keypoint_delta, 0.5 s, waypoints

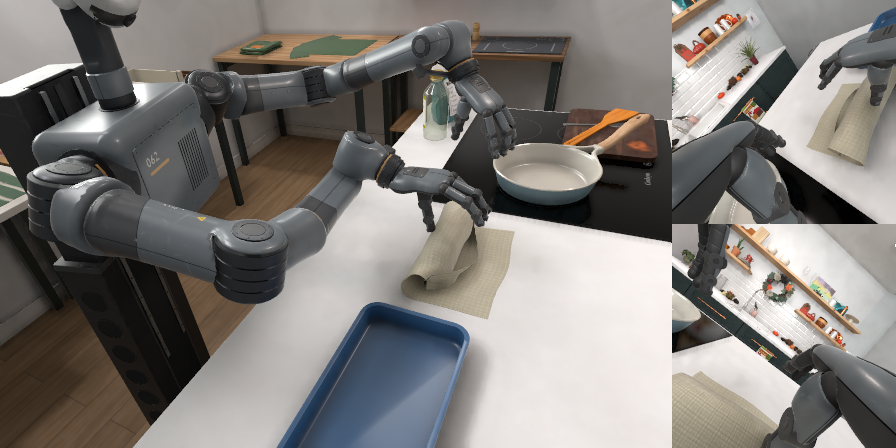R 174 491 696, 45 86 -24, 76 -51 -41, 96, tips 17 -10 123, 29 102 125, 6 103 124, -18 103 121. L 259 437 893, 1 100 0, -58 0 81, 96, tips 17 13 122, 29 -106 124, 6 -107 125, -18 -107 121. Base. Camera 592, -6 57 82, 99 10 0

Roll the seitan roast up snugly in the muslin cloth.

R557493469504497498497501502t500501500i500500500m500500500r500500500 L500500500t501500501i500500500m500500500r500500500
